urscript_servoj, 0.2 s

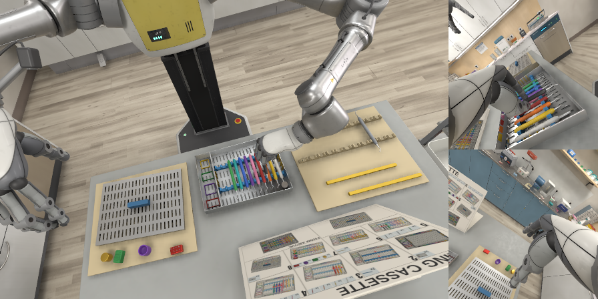R joints 92 64 -59 87 -103 84 -136, 680 -207 395, 0 0 -100, 100 0 0, 104, tips 9 -10 133, 25 112 135, 7 113 135, -11 113 131. L joints 48 65 -54 107 118 -50 -57, 567 181 64, -1 -28 -96, -2 96 -28, 0, tips 17 -39 134, 18 -61 136, 7 -48 68, -11 -47 60. Torso joints 751. Base. Camera 882 85 721, -50 -2 -87, 21 97 -15
servoj([1.6077, 1.1187, -1.0223, 1.5258, -1.7914, 1.4746, -2.3821]) # right
rq_move(0) # right
set_thumb([0.009, -0.010, 0.133]) # right
set_index([0.025, 0.112, 0.135]) # right
set_middle([0.007, 0.113, 0.135]) # right
set_ring([-0.011, 0.113, 0.131]) # right
servoj([0.8381, 1.1259, -0.9372, 1.8736, 2.0662, -0.8701, -0.9874]) # left
rq_move(255) # left
set_thumb([0.017, -0.039, 0.134]) # left
set_index([0.018, -0.061, 0.136]) # left
set_middle([0.007, -0.048, 0.068]) # left
set_ring([-0.011, -0.047, 0.060]) # left
set_torso([0.751])
set_base([0.000, 0.000, 0.0000])

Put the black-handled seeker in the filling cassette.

servoj([0.8691, 1.0456, -0.9761, 1.8919, 1.9960, -0.7915, -0.8960]) # left
set_thumb([0.018, -0.048, 0.132]) # left
set_index([0.019, -0.051, 0.133]) # left
set_middle([0.007, -0.048, 0.067]) # left
set_base([0.000, 0.000, -0.0002])
